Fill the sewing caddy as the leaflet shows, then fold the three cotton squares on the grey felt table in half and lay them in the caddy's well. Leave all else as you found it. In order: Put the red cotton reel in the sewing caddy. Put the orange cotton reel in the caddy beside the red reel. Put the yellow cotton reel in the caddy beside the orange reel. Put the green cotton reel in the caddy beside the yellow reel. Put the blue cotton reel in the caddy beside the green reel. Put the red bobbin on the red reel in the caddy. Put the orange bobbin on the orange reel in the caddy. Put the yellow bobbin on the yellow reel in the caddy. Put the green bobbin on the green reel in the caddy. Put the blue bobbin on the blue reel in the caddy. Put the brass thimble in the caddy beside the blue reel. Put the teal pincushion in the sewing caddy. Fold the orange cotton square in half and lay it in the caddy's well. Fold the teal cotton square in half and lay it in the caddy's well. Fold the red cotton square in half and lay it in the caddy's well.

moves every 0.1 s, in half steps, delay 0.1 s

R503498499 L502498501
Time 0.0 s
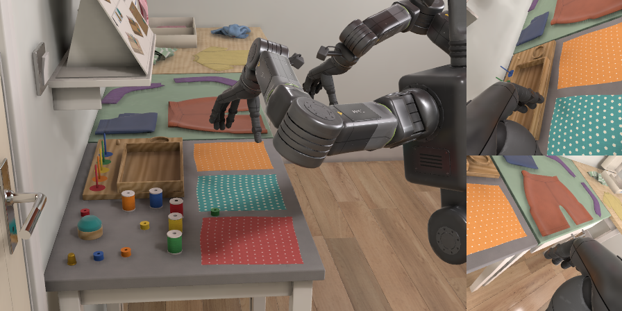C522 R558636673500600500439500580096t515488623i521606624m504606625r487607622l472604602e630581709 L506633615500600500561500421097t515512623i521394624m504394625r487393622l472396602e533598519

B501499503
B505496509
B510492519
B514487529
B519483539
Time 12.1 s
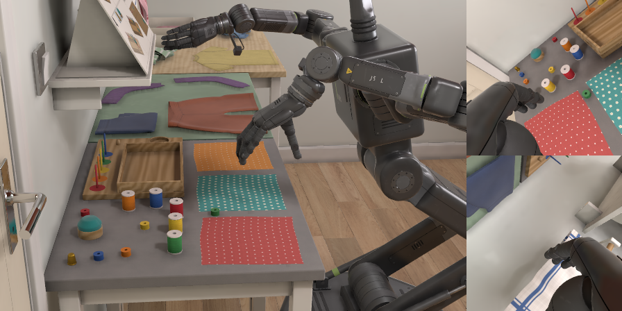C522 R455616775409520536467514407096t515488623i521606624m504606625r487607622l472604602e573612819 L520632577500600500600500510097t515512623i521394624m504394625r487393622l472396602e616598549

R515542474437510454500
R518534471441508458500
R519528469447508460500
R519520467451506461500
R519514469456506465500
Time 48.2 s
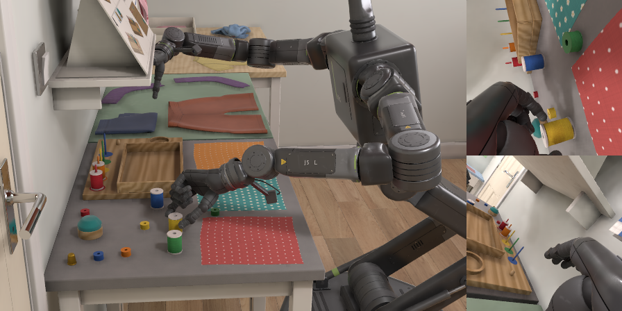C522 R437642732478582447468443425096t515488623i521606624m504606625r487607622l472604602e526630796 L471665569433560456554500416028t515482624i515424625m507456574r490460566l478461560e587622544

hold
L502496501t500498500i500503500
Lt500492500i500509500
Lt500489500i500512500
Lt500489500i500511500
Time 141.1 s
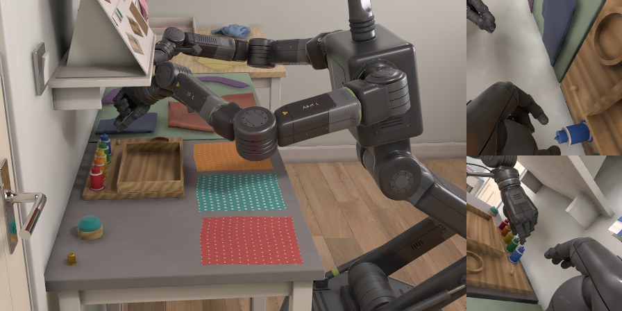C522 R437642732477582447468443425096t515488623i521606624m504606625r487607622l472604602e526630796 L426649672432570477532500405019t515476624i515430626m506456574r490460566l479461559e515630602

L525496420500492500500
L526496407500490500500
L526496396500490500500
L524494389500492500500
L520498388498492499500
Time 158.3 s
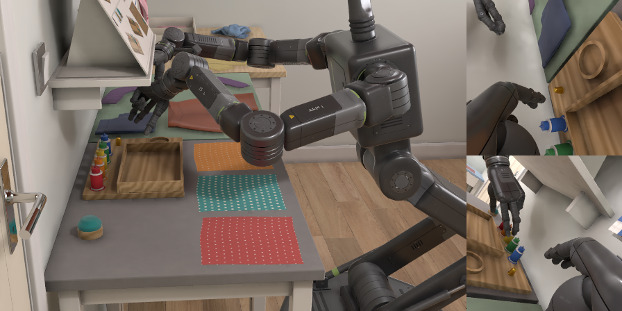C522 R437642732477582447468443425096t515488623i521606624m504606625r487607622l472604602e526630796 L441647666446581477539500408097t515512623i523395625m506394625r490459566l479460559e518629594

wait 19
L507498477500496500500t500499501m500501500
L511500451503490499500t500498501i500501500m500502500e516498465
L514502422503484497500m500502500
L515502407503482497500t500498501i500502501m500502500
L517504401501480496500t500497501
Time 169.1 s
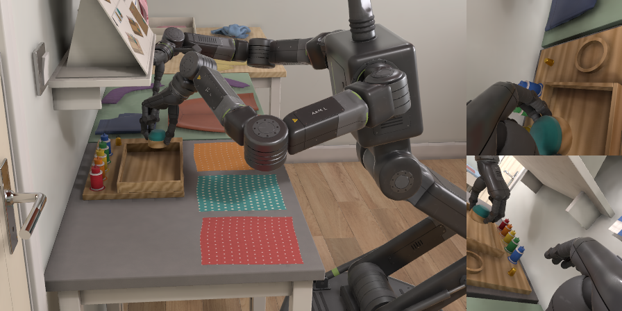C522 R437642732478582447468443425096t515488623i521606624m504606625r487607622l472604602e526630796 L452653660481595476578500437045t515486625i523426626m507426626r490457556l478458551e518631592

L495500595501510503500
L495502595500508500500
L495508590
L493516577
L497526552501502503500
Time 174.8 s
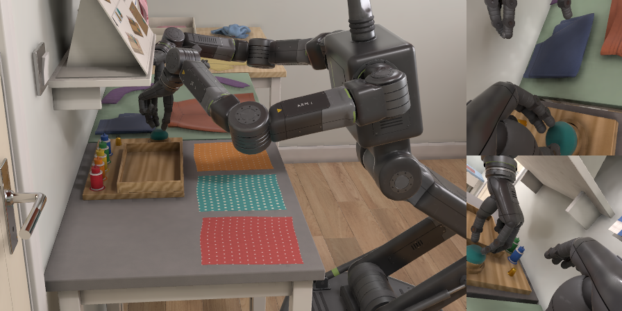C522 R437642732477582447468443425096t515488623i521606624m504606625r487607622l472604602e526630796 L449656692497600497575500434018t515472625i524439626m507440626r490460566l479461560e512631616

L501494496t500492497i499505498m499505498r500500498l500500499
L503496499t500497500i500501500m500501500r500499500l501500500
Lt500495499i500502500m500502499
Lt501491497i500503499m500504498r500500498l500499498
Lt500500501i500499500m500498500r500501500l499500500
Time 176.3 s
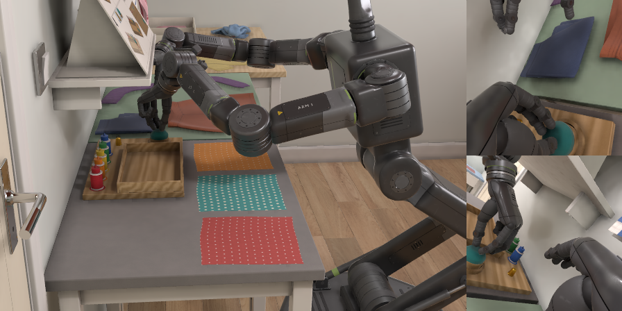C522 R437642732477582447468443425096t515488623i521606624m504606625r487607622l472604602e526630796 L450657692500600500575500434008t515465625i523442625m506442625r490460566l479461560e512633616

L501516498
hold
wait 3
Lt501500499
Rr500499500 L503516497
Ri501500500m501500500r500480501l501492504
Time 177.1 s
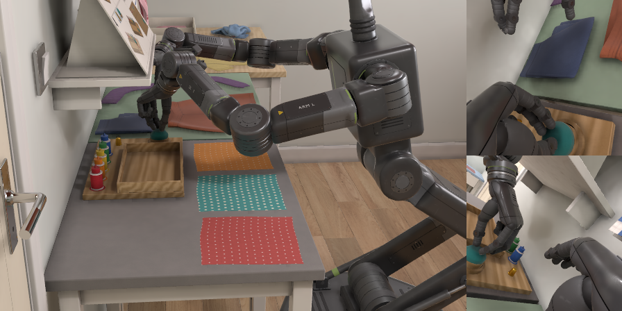C522 R437642732478582447468443425096t515488623i521606624m504606625r487607622l472604602e526630796 L449657692500600500575500434009t515466624i523442625m506442625r490460566l479461560e512633617

Ri502500500m502500500r501448487l503463506 Lt501499500m500499501
Ri502500500r502438457l507439486 Lt501498500
Rr502460447l506448460
Rl504475456
Rr501499488
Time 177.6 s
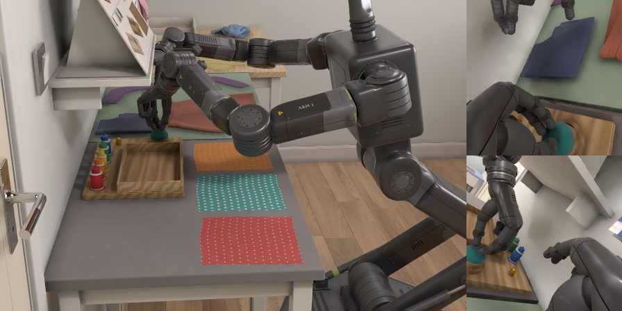C522 R437642732477582447468443425096t515488623i523606624m506606625r489540575l479539578e526630796 L450657692500600500575500434009t515466624i523442625m506442625r490460566l479461560e512633616

Rr500500498 Lt501498501m500498502
R504498500t500502501i500497501m500497500r500500497l500501495 L503512497t501502501i500496501m500494502
R518500498505506498500t500504501i500495501m500498500 L507494494t501505500i500494500m500491501
R537504499509512495500t500511503i500492502m500494501r500500497l501500497 L510476491t501503500i500498500m500493501
R560506496512518492500t500502501i501495500m500496500r500500499l501500499 L520466487500494500500t500508500i500495500m500489501
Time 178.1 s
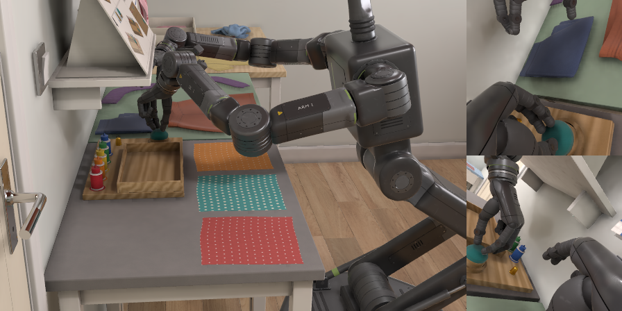C522 R439643732477583450465445424096t515491624i523601625m506604625r490540566l478539560e527630797 L450657692501600500575499434016t516468624i523437625m506436626r490460566l479461560e512633616

R578506494514524491500t500505500i501494500m500493500 L531470480501490503500m500496500
R582508487516526491500t500508499i500497499m500490499 L544486470501486503500i500496500m500499499
R579512484517526489500i500495500m500489500 L553498463500484500500t500501500m500502499
R577516479518526488500i500491500m500489500 L562502458501484498500
R576514476518526488500t500505499i500493500m501494500 L568502452501484498500e520514443
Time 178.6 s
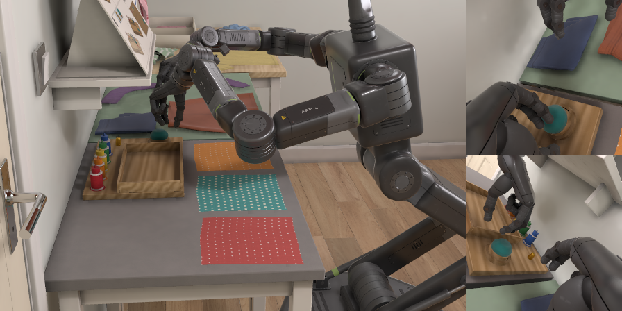C522 R458646731476591467445459428073t515503625i524592625m506590625r490540566l479539559e543623809 L460652685500600500582501443027t515474624i523433625m506432625r490460566l479461560e514634608

R576514472516526487500t500510500i500490500m501495500 L576502448501482498500
R576514465515526484500t500512500i500494500m500493500e502484501 L581504446498482499500
R574514454514524482500t500510500i500490500m500490500 L583504447498484499500
R574514443514524482500t500510500m500494500 L583506447499484497500
R571518435514526482500t500509500i500494500m500495500 L578506449501482498500
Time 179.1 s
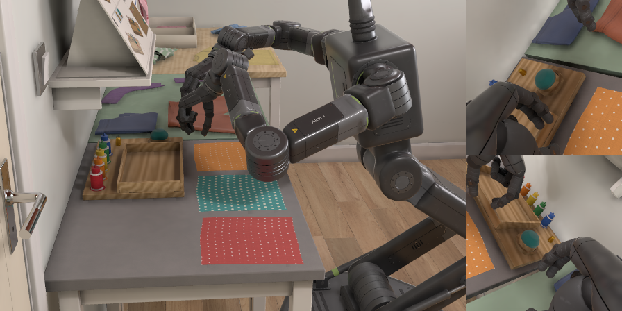C522 R477651722483597484425477438047t515516625i524578626m506578625r490540566l479539559e546618811 L479653672499600501590501456026t515474624i523433625m506432625r490460566l479461560e520638593

R567518434514526482500t500504500i500495500m500495500 L574508454501482498500
R561524438513522484500t500503500i500495500m500495500 L567512460499484497500
R557530443512520485500t500504500i500495500m500495500 L561520466499486497500
R548540448509516488500i500495500m500495500 L553532474498488499500
R539544455506510490500t500508498i500495499m500496499 L545542479498490499500
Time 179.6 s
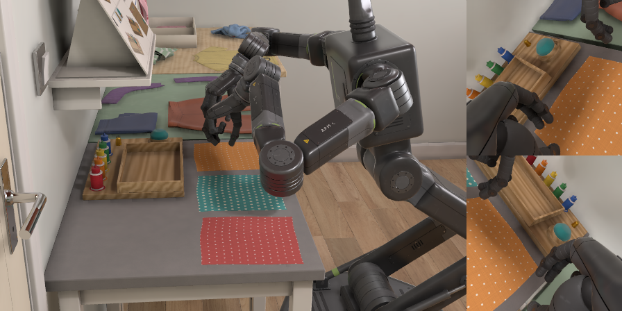C522 R493658707495600497412494453031t515524625i524570626m506571625r490540566l479539559e528621800 L497657661500600501595500470026t515474624i523433625m506432625r490460566l479461560e527643583

R528540468503506493500t500501500i500498500m500498500 L534540485500492500500
R520530476502504494500m500499500e477512472 L523532490501494498500
R511516487 L515516495
hold
R502500501
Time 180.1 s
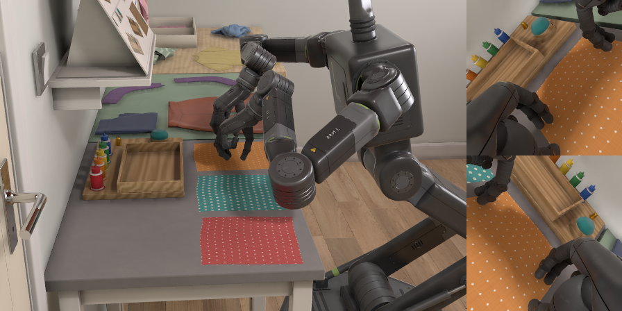C522 R499666700500600500410500457026t515526625i524567626m506567625r490540566l479539559e520626790 L503665658500600501597500475026t515474624i523433625m506432625r490460566l479461560e533648579

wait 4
R503496499 L500500500
hold
R503498499
hold
hold
R503502499 L502502501
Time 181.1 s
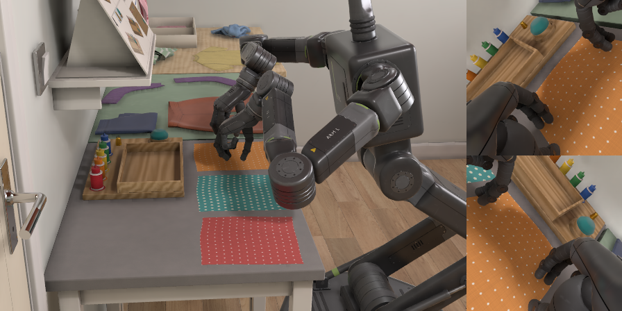C522 R499666700500600500410500457026t515526625i524567626m506567625r490540566l479539559e520626790 L503666658501600501597500475026t515474624i523433625m506432625r490460566l479461560e533648579

R503508499 L502508501
R502514501 L503514499499500502500
R502516501 L503518499
R502518501 L503518499
R503518499 L501518498
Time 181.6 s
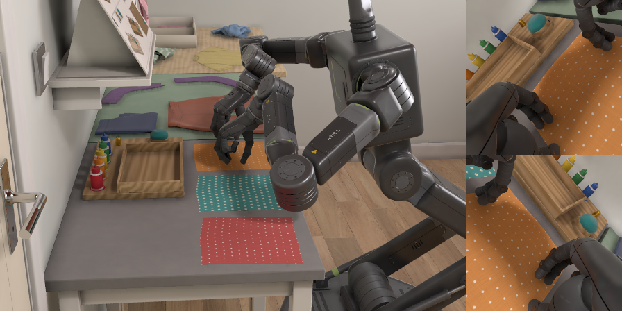C522 R499668701500600500410500457026t515526625i524567626m506567625r490540566l479539559e520627791 L503669659500600500597500475026t515474624i523433625m506432625r490460566l479461560e535650579

R500514500500502500500 L501514498
R500508500 L502510501
R502508501
Ri500501500 L500508500498500499500
R500508500t500504500i500498500m500499500 Lt500499500
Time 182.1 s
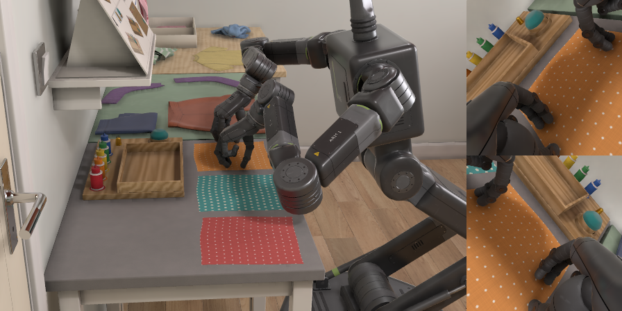C522 R499671700500600500410500457026t515526625i524567625m506567625r490540566l479539559e521629791 L503671659500600501597500475026t515473624i523433625m506432625r490460566l479461560e536651578

Rt501511498i499494499m500495499r500501498l500500499 Lt501490498i500505499m500504499r500500498l500500499
Rt502519494i499490497m500492497r500500497l500500497 Lt502480495i499509498m500509497r500500497l500500497
R500508500t502522493i499490497m499491497r500500497 L501506498t503474491i499512496m500511495r500500497l501500497
Rt503523492i499490497m499491497r500500497l501500497 Lt503474489i498515495m499512495r500500497
Rt501513495i499492498r500500497 Lt502486493r500500497l501499497
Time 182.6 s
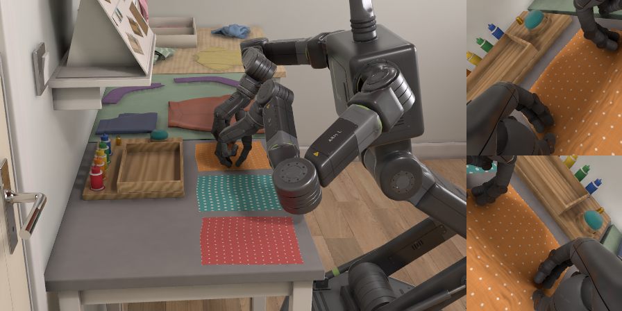C522 R499671700500600500410500457003t516542620i523559623m506560623r490540563l479539557e520629790 L503671659500600500597500475002t516456620i523439624m506441622r490460564l479461557e536651579

Rt501506498r500500497l501501498 Lt501494498i499508498m500504500r500500497
Rt500501500i499495499m500498500r500500497l500501498 Lt498520508i501495503m501492505r500500504l500500504
Rt499497502i500497500m500500501l500500498 Li501496503r500499504l500501505
Rr500501498l500500498 Lt498515506i501498502m500495503r500500504
Rt499495502i500498500m501501501r500501498l500501498 Ll500500501
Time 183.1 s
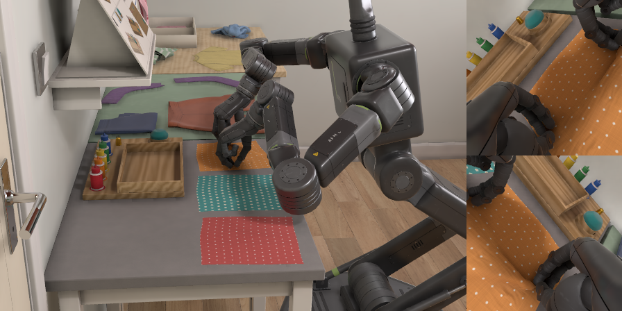C522 R499671700499600499410499457000t517548619i523557624m505555622r490540559l479540553e520629790 L503671658499600500597501475007t516462623i523441624m506440624r490460564l479461559e536651578

Rt501505498i499493498m500496499l500501499 Lt500497501i501502501m500504501
Rt502516492i498488496m500491496r500502500l500501500 Li500504500
Rt503521490i497486495m499490495r499502500l500501500 Lt500496500i500505500m500505500
Rm499491496r499501499 Lt500494500i500506500m500506500
Ri497487494r500501499 Li500505500m500506500
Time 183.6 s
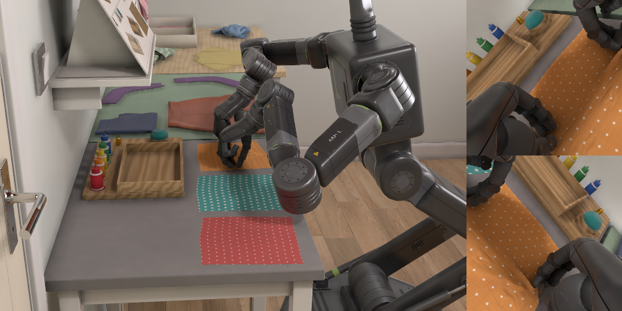C522 R499671700499600499410499457000t516552618i523554624m505550621r490542557l478541552e520629790 L503671658500600500597500475003t515462625i524445625m506443626r490460566l479461560e536651579

Rt503515491i498486494m500493497r500501499l500500499 Lt500493499i500506499m500506499
Rt503516491 Lt500492499i500506499m500506499
Ri497486494 Lm500506499
Rt499487507i499502502m502506505r500497510l501497509 Lt501484494i498506498m499506497r500500499l500500499
Rt499490507i499499502m502503505 Lt503469487i495513495m498514493r500500497l500500497
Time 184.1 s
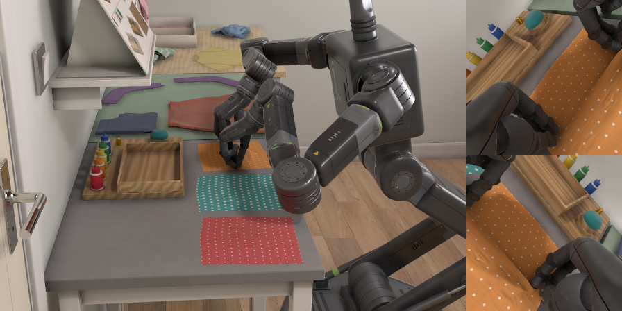C522 R499671700499600499410499457000t515553618i524553624m505549621r490543557l478541551e521629790 L503671658500600500597500475000t515460626i525452625m506450626r490460566l479461560e535651579

Rt500492505i500498501m502502503 Lt505458479i493517491m498519489
Rt499496503i500495500m501498501 Lt505462481r500500497l501500497
Rt499497502i500494499m500497501 Li492515492r500500497
Rt499499501i499495499m500500501 Ll501499498
Rt500511495i496490496m499494496r500500498l500501498 Lr500500497l500500498
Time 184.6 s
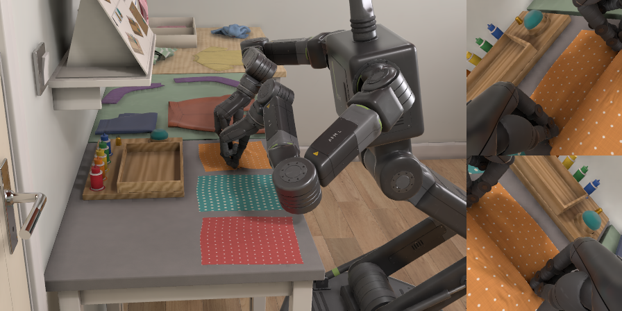C522 R499671701499600499410499457000t516548624i525551626m506548625r490540566l479539560e521629791 L503671659500600500597500475000t515450624i524453625m506454625r491460561l479461556e536651579

Rt502524488i494484493m499488492r500500497l501500497 Ll500500498
Rt504530483i493481491m499485490r500500497l501500497 Lr499499497l500500498
Rr500500497l501501497 Ll500499498
Ri494481491r500500497l501500497
Rm499486491r500500497l500500498 Lr500499499l500499499
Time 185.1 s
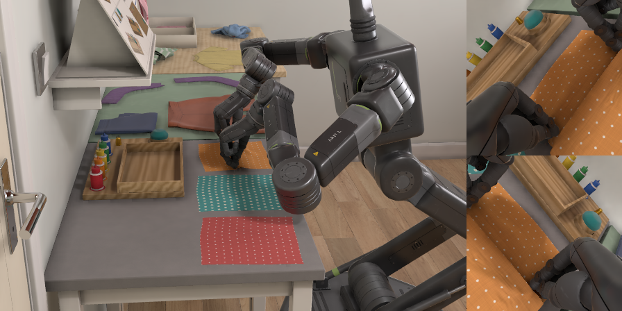C522 R499671700499600499410499457000t516553622i525550626m505546624r490540562l479540556e521629791 L503671659500600500597500475000t515450624i525453625m505454625r490459557l479460552e536651579

Rt503526485r500500497l500500498 Ll500499499
Rr500501497l500500498 Lr500499499
R501498498500500500500m499489493l500501498 L501498498500500500500r500499499l500499499
Rm499493496r500501498l500501498 Lr500498499
Rr500501498
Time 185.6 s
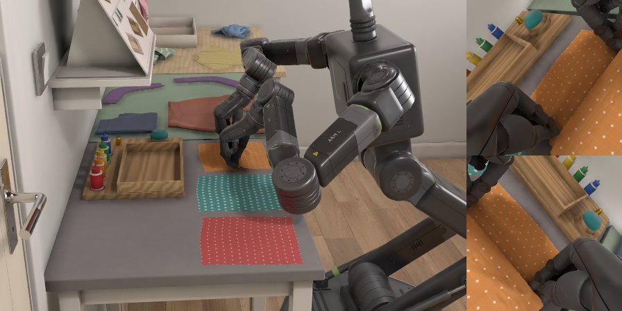C522 R499671700499600499410499457000t515554622i525550626m505541620r490541558l479540552e520629791 L503671659500600500597500475000t515449623i525453625m505454625r490458556l478458551e535651579

Rl500501499 Lt504469482
Rr500501499l500501499
Rr499502499 L502500501
Rl500501500
R502498501t504524486i494483492m499494496 L502498501t504470483i493516492m499515490
R504492501501500503500t502512493i496490496m500501500r500499502l500499501 L504492500499500502500t502482491i496509496m500507494r500501502l501501502
R507482503500500504500t500492500i499502498m501513503r500498506l501499503 L506482500500500504500t500504499i499497499m501494499r500502506l501503504
R510472502500500506500t500479503i500507499m501520505r501496507l501498507 L509472499501500509500t499518501i498493499m501485501r500504507l500501505
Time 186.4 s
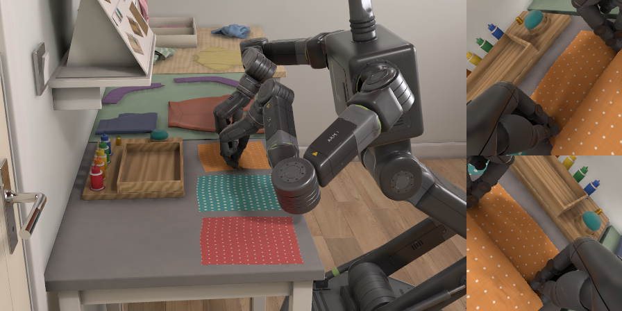C522 R499670700499600500410499457000t515554621i524551626m505541620r490543556l478542551e520629790 L503671659499600500597501475000t516449623i525451625m506453625r490457556l478458551e535651579

R513470501499500508500t500479504i499508500m501518506r500499507 L511470500499500508500t498519502i498491500m499487501r500502507l500501504
R509476499502500507500t499479505i499508501m501518508l500499504 L509474499500500506500i499491501m500489502
R507482498500498504500i500504500m501512505r500500502l500499502 L506482500500500504500r500499503l500500502
Ri500502500r500500502l500500501 Ll500500502
R502496501i500501500r500500501l501500501 L502496501t500501500
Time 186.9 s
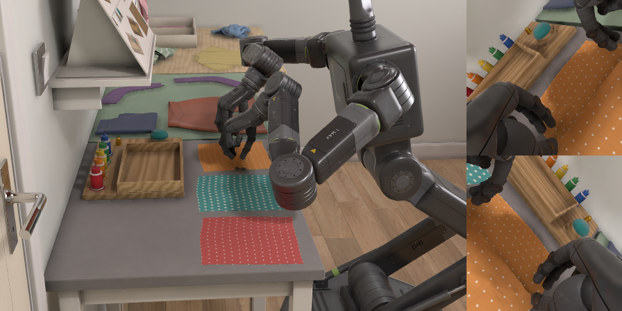C522 R500665701493600500410494457012t515534624i524560625m506561625r490540565l478539559e520627790 L505665659493600500597506475013t515467625i524439626m507439626r490460565l478460557e534649579

hold
Ll501500501
hold
Lt500502500i500497500m500501499
Lt500512502i499486502m499509492
Lt499528502i498470502m499518474
Lt500537499i493464498m499516460
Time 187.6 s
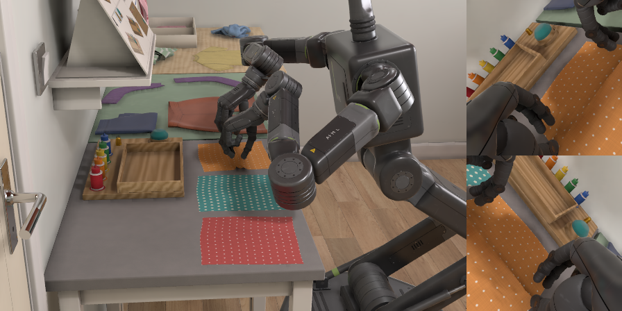C522 R500664701493600499410494457014t515532624i524561625m507561625r490540566l479539559e520627791 L505664659493600500597507475019t515471625i524434627m506442623r490460566l479460559e533649580

Lt500532496i493472495m501507462l500501500
Li494485496m501501480
Lm501500493
Lm500499496
hold
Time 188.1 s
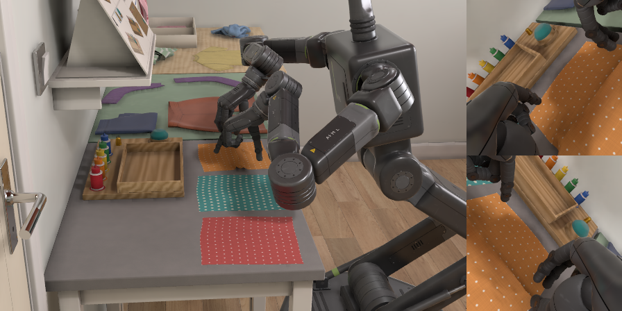C522 R500664701493600499410494457014t515532624i524561625m507561625r490540566l479539559e520627791 L505664659493600500597507475071t515511623i516394624m506458578r490460566l479461559e533649580

Rt500499500i500502500
Rt500490502i499513503m499493494
Rt499474502i498529502m498482476
Rt500463500i496536499m499483461
Rt501467497i493530496m500491463
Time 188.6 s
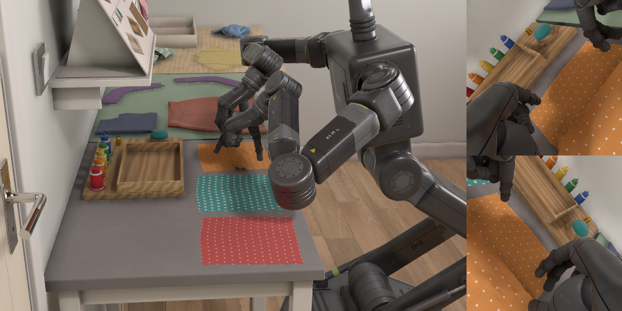C522 R500664701493600499410494457028t515521626i523576628m506551616r490540566l479539559e520627791 L505664659493600500597507475072t515512623i516394624m506456574r490460566l479461559e533649580

Rt501480496i494516496m501500476
Ri496506498m501501489
hold
Rm500500498
Rm500500499
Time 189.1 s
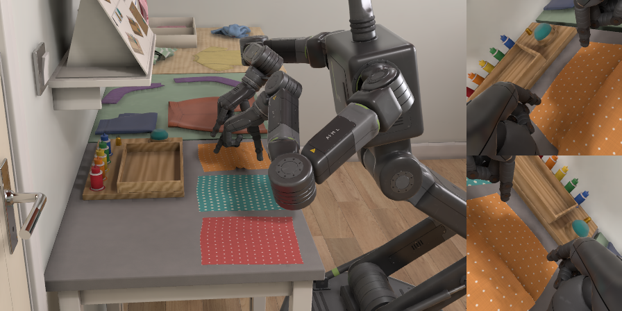C522 R500664701493600499410494457071t515488623i516604624m506543575r490540566l479539559e520627791 L505664659493600500597507475072t515512623i516394624m506456574r490460566l479461559e533649580

Rt500507502i500498501 Lt500492502i499502501
R503500499t500512501i500492501 L502502501t500486502i499507502
R503504499t500515501i500488501 L502504501t500483501i500511501
R503506497500502500500t500511500i500488500 L502506501t500488500i500513501
R501506496t499510500i499488500 L500506500497500501500t500490500i500511500
Rt499512500i499488500 L500504500t500488500i500512500
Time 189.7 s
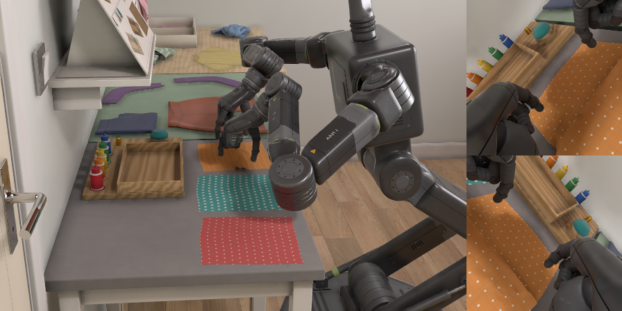C522 R501665700493600499410494457048t515504625i516590625m506543575r490540566l479539559e520627790 L505665659493600500597507475047t515494624i515408625m506456574r490460566l479461559e534649580

Rt500512500i500488500 Lt500485500i500511500
Rt500510500i500488500 Lt500488500i500511500
Rt500509500i500489500 Lt500491500i500512500
Rt500508500i500495500 Lt500499500i500510500
Rt500502500i500496500 Lt500498500i500506500
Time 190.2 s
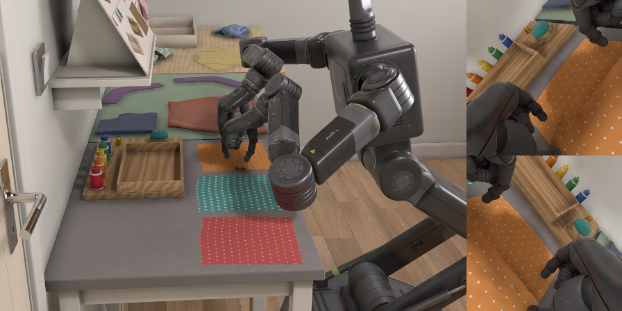C522 R501666700493600499410494458022t514520625i515572626m506543574r490540566l479539559e520628790 L504666659493600499596507475021t515477625i515426626m506456574r490460566l479461559e534649580

Rt501500500i500499500 Lt500497499i500504499
R502500501t501506498i501491498m500500499r500500499l500500499 L502500501t500499500i500502500
R502504501t500503499i500497499m500501500r500500499l500499500 L502504501t500496499i500506499
R502510501t501508498i501492498m500500499r500500499l500500499 L502508501t501491498i501511498m500500497r500500497l500499498
R502514501t501511498i501490498m500500497r500500497l500500497 L503512499t500501500i500499500m500500501r499500500l500500501
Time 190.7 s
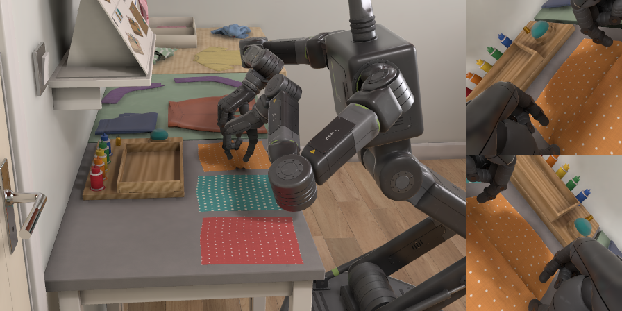C522 R501667700493600499410494458014t515526624i516566624m506543574r490540565l479539559e520628790 L504667659493600499596507475014t515474624i515434625m506456574r490460566l479461559e534650580

R502516501t501512497i501489497l501500497 L503516499502498501500m500500501r500500501l500500501
R502518501t499494502i499508502m500500502r500500502l500500502 L503518499
R502516501i498512503m500500502r500500502l500500502 L502516501
R500510500m500500502r500500502l500500502 L500510500
R502506501502498501500m500500501r500500501l500500501 L502506501
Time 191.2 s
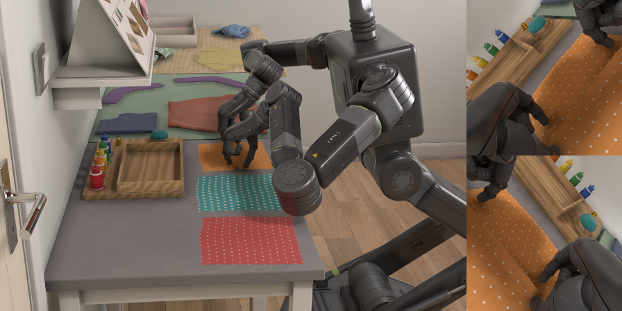C522 R500671700493600499410493458011t515529624i515567625m506543573r490540565l479539559e521631791 L505671659493600500597507475017t514476624i515431625m506456574r490460566l479461560e536652579

Rt500495501 L501508498
R502508501t500494501 Lt501500501
Rt499493501
Rt499492501
Rt499496501i500497500 Lt501498500i500501500
Rt500500501i500496499 L500508500500500500500t501497500i500502500
Rt500505499i501492498m500500498r500501498l501500498 Lt501491498i501507498m500500498r500500498l500500498
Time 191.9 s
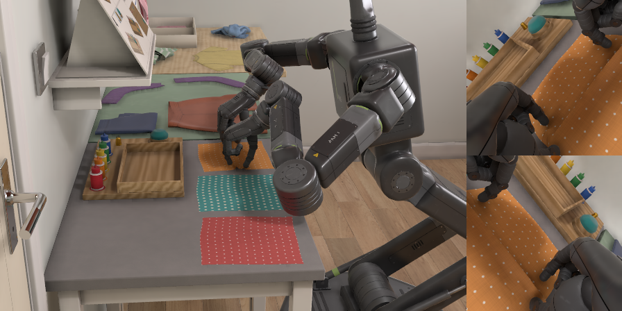C522 R500671700493600500410493457012t515529623i515568626m506543574r490540566l478539560e521631790 L505671659493600500597507475016t515475624i515432625m506456574r490460566l479461560e536652579

Rt501511498i502488497m500500497r500500497l501500497 Lt501486497i501512497m500500497r500500497l501500497
Rt501508498i501491498m500500497r500500497 Lt502485496i501512497m500500497
Rt501509498i501493498m500500497r500500497l501500497 Lm500500497r500500497l501499497
Rt501507498i501495498m500500497r500500497 L501502498t501494499i501505499m500500497r500500497
Rm500500497r500500497l501500498 Lm500500497l500500498
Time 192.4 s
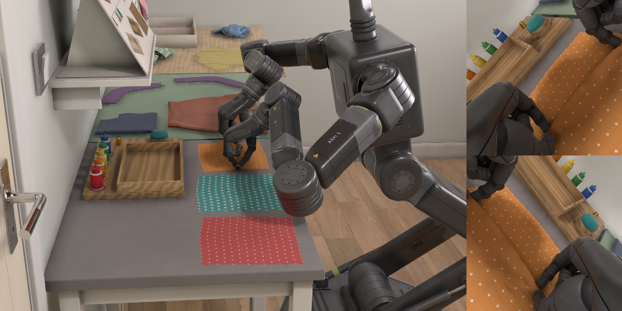C522 R501671701493600500410494457000t516538621i517555622m506543570r490540562l479539556e521631790 L504672659493600500597506475000t516460621i517445622m506456570r491460562l479460556e536653579

Rt500505499i500497499m500500497r500500497l500500498 Lt500496500i500504499m500500497r500500497l500500498
Ri500497500m500500497l500500498 Lt500496499i500505499m500500497l500500498
Rm500500497r500501497l500501498 Lt500495499m500500497r499500497l500499498
Rt500505499i500496499m500500497 Li501506498m500500497l500499498
Rt501506499i501495499m500501498l500501499 Lt500494499i501507498r500499498
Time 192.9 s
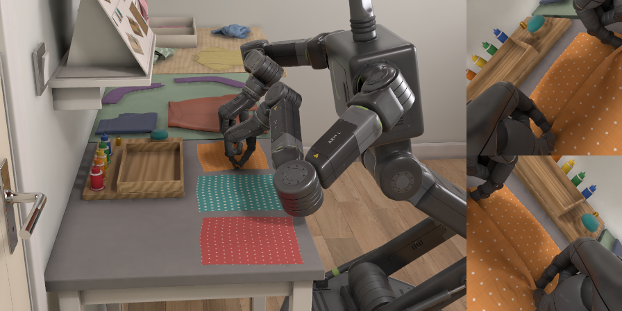C522 R501671701493600500410493457000t516540621i517553623m506543565r491540558l479540553e521631790 L505671659493600500597507475000t516459622i517445623m506456565r490460558l479460553e536653579

Rm500501498r499501499l500501499 Lm500499498l500499499
Rt501507498i501494498 Lt500494498l500499499
Ri501493498m500501499r500501499l500501499 Lt501493498i502509497r499499499
Rr500501499
Lr500499499
Rt501508498i501493497r500501499 Lt501492498r500498499
hold
R500498500 L501498498
R500490500t501508497 L499490497t500492497i501510496
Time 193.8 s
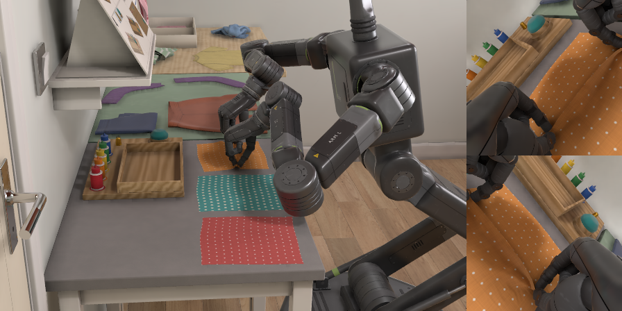C522 R501671701493600500410493457000t516541622i518552623m506545563r490543556l478541551e521631790 L505671659493600500597507475000t516458623i517445624m506455563r490457556l478458551e536652579

R498480499t501508497i501493497 L498478499
R498468499e494476500 L498466499
R498460499 L498460499
R497460501499500502500 L496462499
R496464500t500496502i498506502m500498512r500498510l501498509 L494464498499500502500
